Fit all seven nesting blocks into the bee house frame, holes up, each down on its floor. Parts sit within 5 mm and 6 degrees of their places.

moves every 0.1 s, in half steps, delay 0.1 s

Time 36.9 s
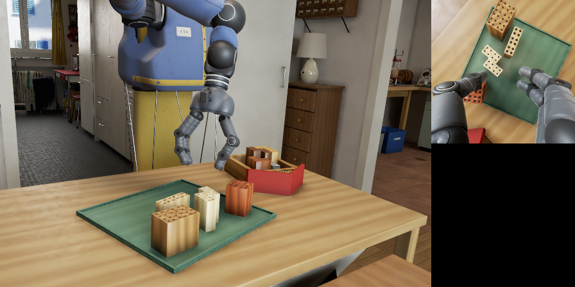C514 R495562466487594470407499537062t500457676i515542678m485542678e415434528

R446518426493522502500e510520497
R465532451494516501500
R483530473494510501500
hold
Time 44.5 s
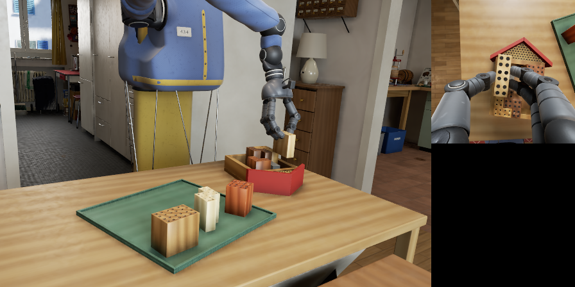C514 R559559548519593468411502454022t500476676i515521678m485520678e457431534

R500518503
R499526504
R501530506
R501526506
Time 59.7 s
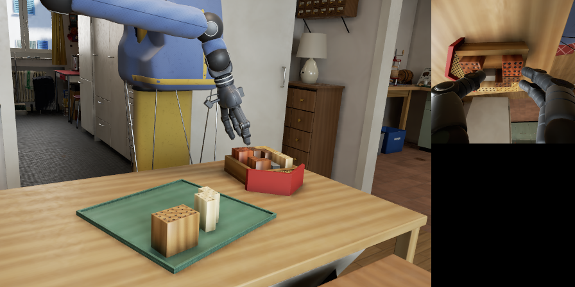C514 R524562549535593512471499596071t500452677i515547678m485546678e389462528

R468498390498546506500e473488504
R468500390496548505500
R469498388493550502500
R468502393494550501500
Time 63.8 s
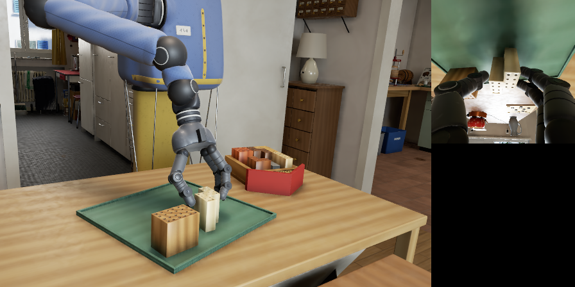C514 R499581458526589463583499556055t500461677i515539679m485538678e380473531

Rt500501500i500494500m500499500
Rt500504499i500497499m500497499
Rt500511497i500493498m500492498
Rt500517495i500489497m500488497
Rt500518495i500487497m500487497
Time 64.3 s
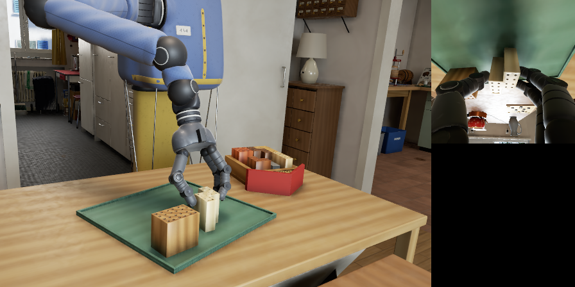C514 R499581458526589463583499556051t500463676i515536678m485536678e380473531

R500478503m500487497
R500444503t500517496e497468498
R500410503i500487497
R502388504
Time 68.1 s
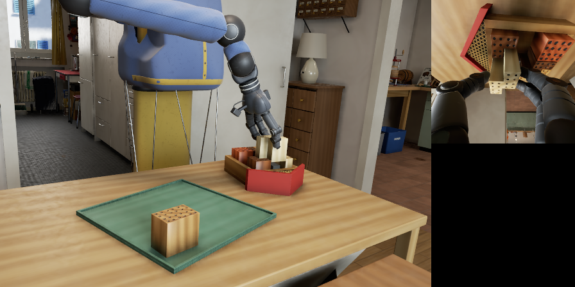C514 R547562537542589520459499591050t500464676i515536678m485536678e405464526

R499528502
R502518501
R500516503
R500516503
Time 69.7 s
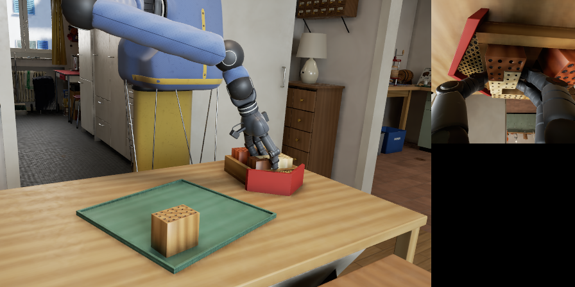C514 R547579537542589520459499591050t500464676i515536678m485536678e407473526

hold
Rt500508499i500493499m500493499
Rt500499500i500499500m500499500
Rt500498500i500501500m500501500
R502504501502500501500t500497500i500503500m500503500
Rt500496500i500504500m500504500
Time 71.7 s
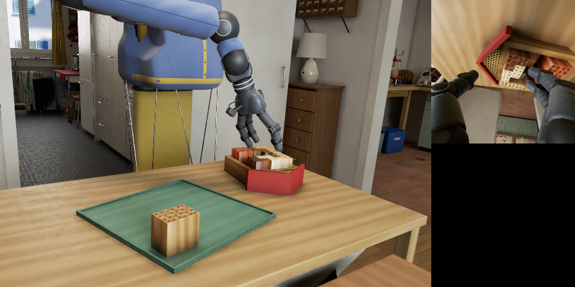C514 R539562523540590516445510583101t500437677i515561679m485561678e401460526

R445498399469460501500
R443498401466458501500
R444498404466458504500
R445498402465456505500e488466503
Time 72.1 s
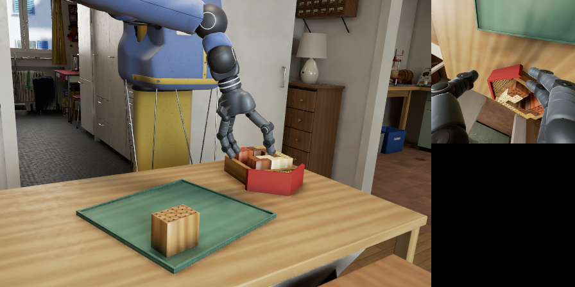C514 R526562498537593505421528554102t500437677i515561679m485561678e395453527

R445500402465454505500e498464503
R445498402465452508500
R445498402464452510500
R445498402466454511500
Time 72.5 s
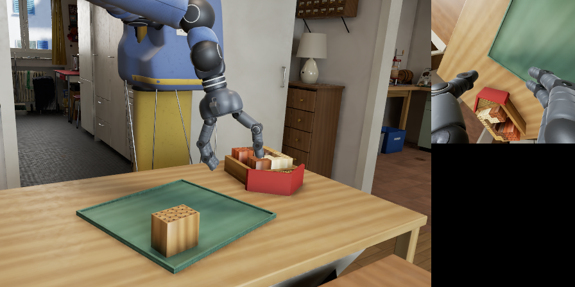C514 R514562475532594494407533514102t500437677i515561679m485561678e393446528

R443498401467454512500
R445498402469454513500
R445500402470456515500e513480500
R445500402470458515500e516480500
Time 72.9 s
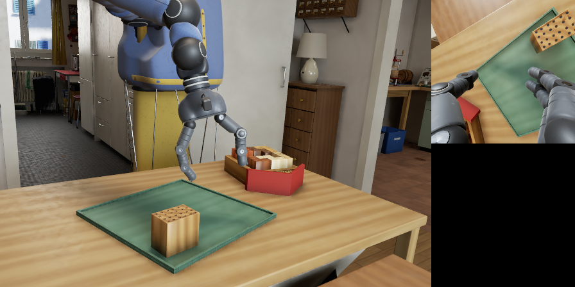C514 R501562453528594483406523474102t500437677i515561679m485561678e394442528

R445500402473460514500
R447504404476464514500
R452510410479468514500
R463526434483476512500
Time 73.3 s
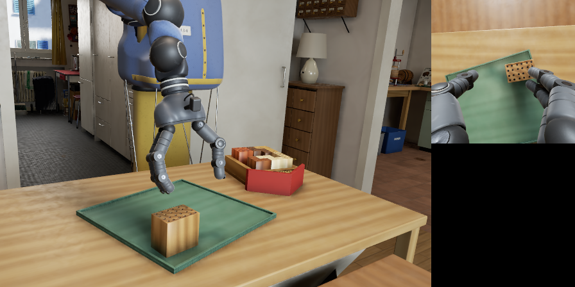C514 R489563431525593474416507446102t500437677i515561679m485561678e398440527

R477536461487484507500
R491526483492492504500
hold
hold
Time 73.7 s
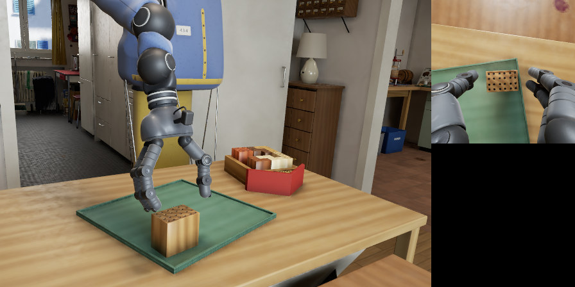C514 R486568425524593471421501439102t500437677i515561679m485561678e400443527

R501500506
hold
hold
hold
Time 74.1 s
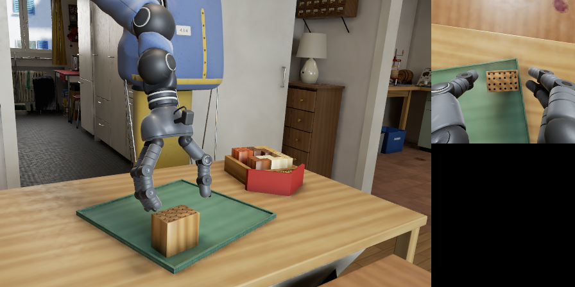C514 R486568425524593470420501440102t500437677i515561679m485561678e400443527

R502500504
hold
hold
hold
R502516504
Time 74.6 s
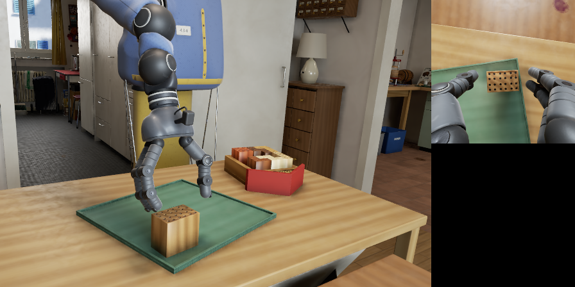C514 R486568425524593470420501440102t500437677i515561679m485561678e400443527

R503532505
R503542505
R502540504
R500534503
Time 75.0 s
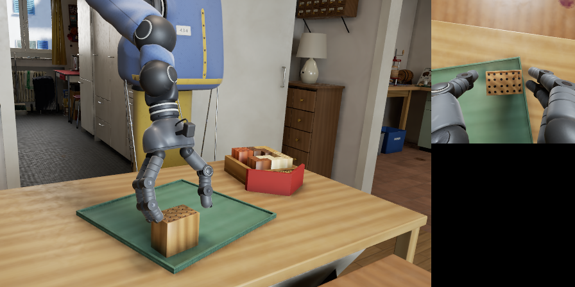C514 R487577426523593471420501440102t500437677i515561679m485561678e402448526

R500524503
R500512503
hold
hold
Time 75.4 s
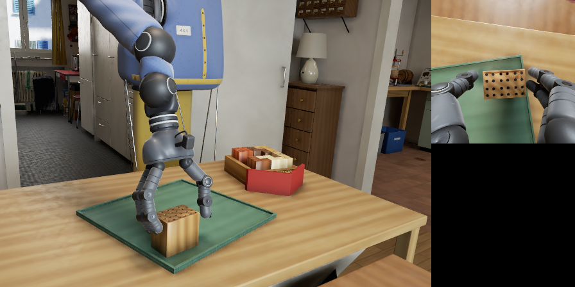C514 R487580426524593471420501440102t500437677i515561679m485561678e402450526

hold
hold
R500498503
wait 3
R500498503t500507500i500496500m500495500
hold
Rt500505500i500496500m500495500
Ri500496500m500495500
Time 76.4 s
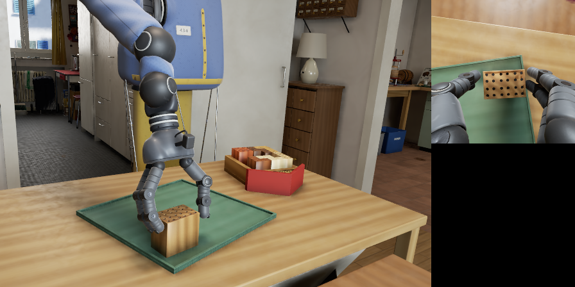C514 R487580425524593471420501440093t500442677i515558678m485557678e402450526

Ri500496500m500495500
Rt500501500i500496500m500495500
Rt500503500i500496500m500501500
Rt500503500i500496500
Rt500504500i500495500m500502500
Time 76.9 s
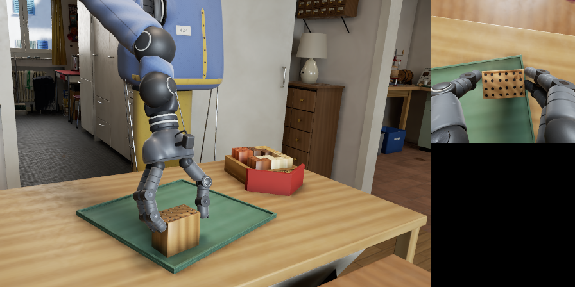C514 R487580425524593471420501440086t500444677i515553678m485554678e402450526

Rt500504500i500495500
Rt500505500i500495500
Rt500500499i500500499
Rt500506499i500495499m500495500
Rt500513499i500490499m500490500
Rt500518498i500486499m500486499
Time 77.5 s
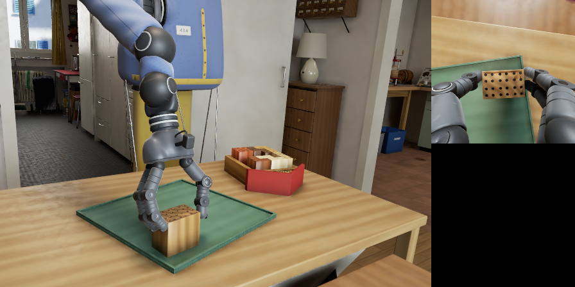C514 R487580425524593471420501440082t500448676i515550678m485554678e402450526

Rm500488499
R499478504t500518497i500483498m500486498
R499444504m500486499
R500410503
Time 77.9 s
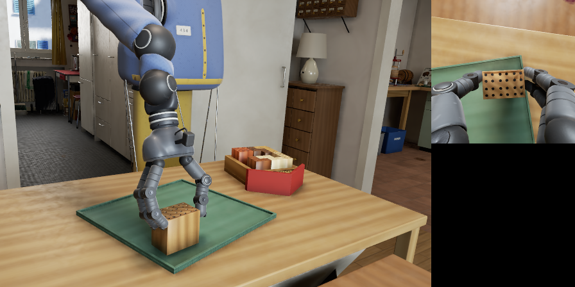C514 R487577426524593471420501440078t500450676i515549678m485552678e402449526

R500386503
R510394526
R527424562502502501500
R540458591502506501500e488462508
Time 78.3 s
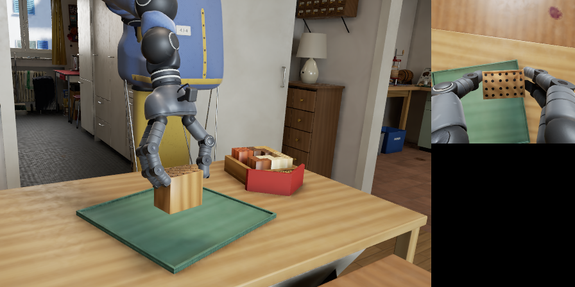C514 R488556429524592470420501440078t500450676i515549678m485552678e396437528

R547482604500508500500e492472507
R548496613500508500500e489502501
R548502613502508501500e493522497
R548502613502508501500e502512497
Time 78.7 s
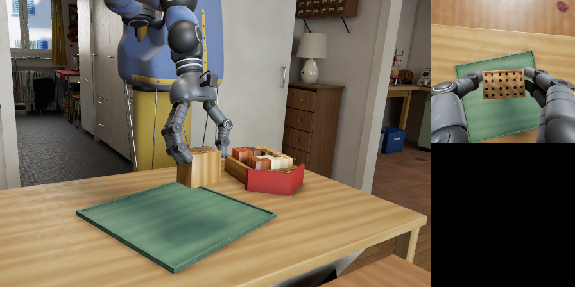C514 R499552455521592468416500445078t500450676i515549678m485552678e391433530

R549500611503508500500e514496498
R550500614503510500500e522494497
R550498614502510501500e531492497
R548498613502510501500e539492496
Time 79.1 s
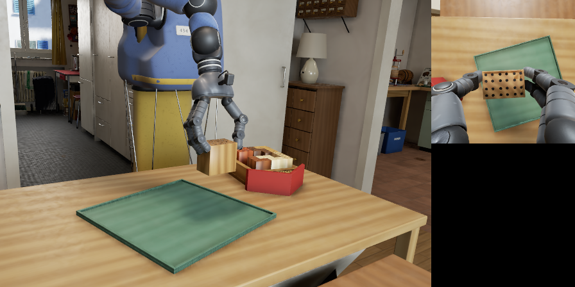C514 R509552479519592467412500452078t500450676i515549678m485552678e395431529

R549500611500510500500e544490497
R549502611501508498500e551490497
R548500613503508500500e558488498
R548498613502510501500e568490498
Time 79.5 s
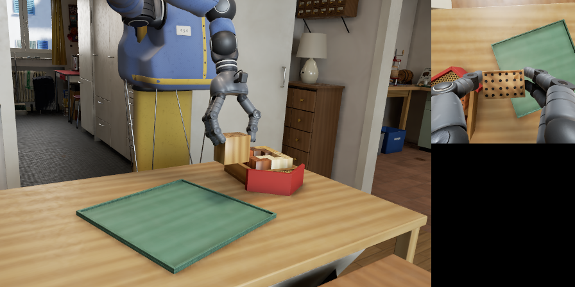C514 R518552499517592466410501457078t500450676i515549678m485552678e403430529

R548500613502510501500e574488500
R548502610502508501500
R548500610502508501500
R548502610500508500500e592486510
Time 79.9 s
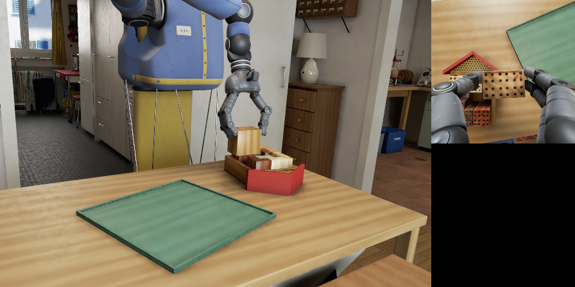C514 R530552526514593465407501465078t500450676i515549678m485552678e424427529

R546508609500508500500e597474516
R538516590502506501500e589486517
R525528561e555508508
R512528533e529516502
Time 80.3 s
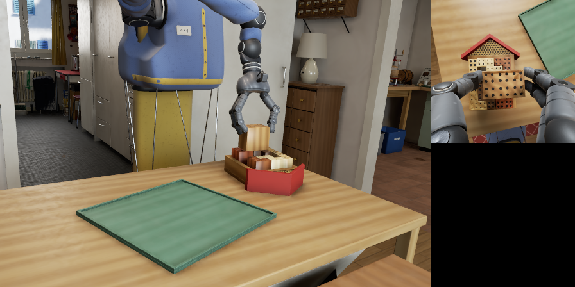C514 R537555544512593464405501469078t500450676i515549678m485552678e441424532

hold
hold
hold
hold
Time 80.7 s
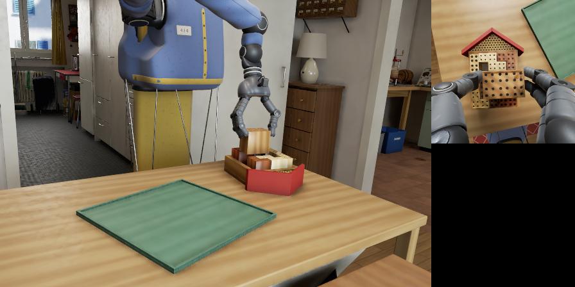C514 R538558546512593465405501469078t500450676i515549678m485552678e445426532

hold
R503502502
R502506501
R502506501502500501500
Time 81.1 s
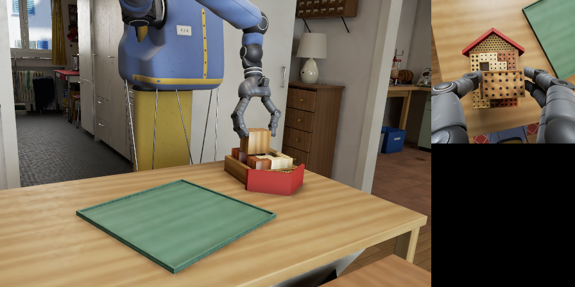C514 R538558546512593465405501469078t500450676i515549678m485552678e445426532

R500506503
R500508503
R500512503
R500510503
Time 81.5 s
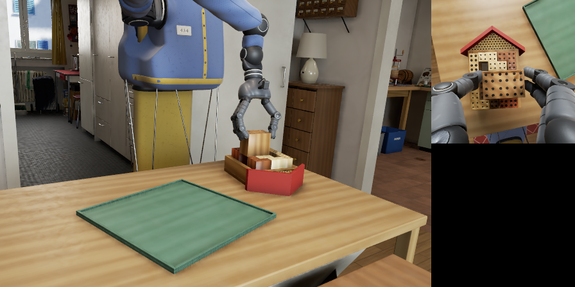C514 R538560546512593466405500469078t500450676i515549678m485552678e445428532

hold
hold
hold
R500514503
R500528503
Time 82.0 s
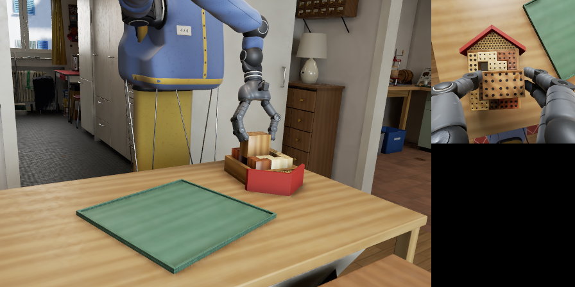C514 R538561546512593466405501469078t500450676i515549678m485552678e445429532

R500528503
R500518503
R499514504
R499516504
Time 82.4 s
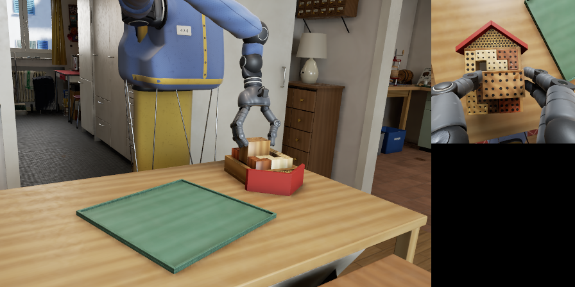C514 R538566546512593466405501469078t500450676i515549678m485552678e447432531

hold
R500504503
hold
hold
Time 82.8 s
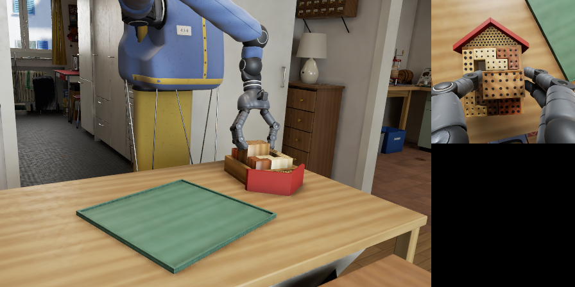C514 R538569546512593466405501469078t500450676i515549678m485552678e447434531

R500520503
R500538503
R500542503e508522499
R502532504
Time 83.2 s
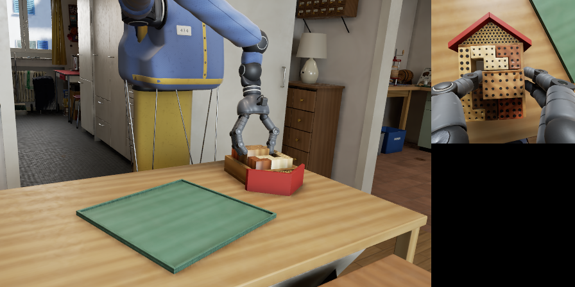C514 R538575546512593466405500469078t500450676i515549678m485552678e449438531

R502520504
R500512503
hold
hold
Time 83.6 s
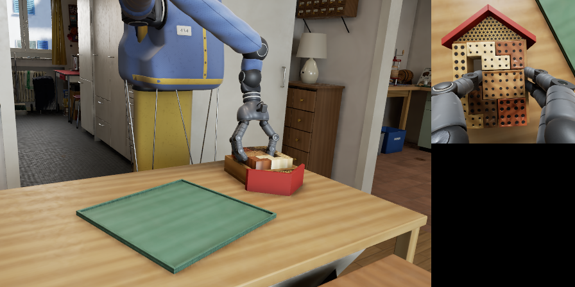C514 R538578546512593466405501469078t500450676i515549678m485552678e449440531

R500502503
hold
R500502503t500513499i500488499m500490499
Rt500505500i500496500m500496500
Rt500499500i500501500m500501500
Rt500498500i500502500m500502500
Rt500497500i500503500m500503500
Rt500496500i500504500m500504500
Rt500493500i500506500m500507500
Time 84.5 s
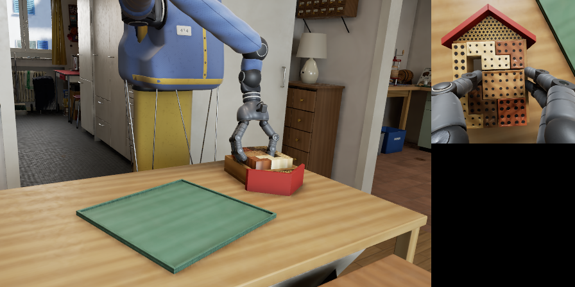C514 R538578546512593466405500469085t500446676i515553678m485554678e449440531

Rt500495500m500508500
Rm500507500
R500502503t500497500
R500498503m500497500
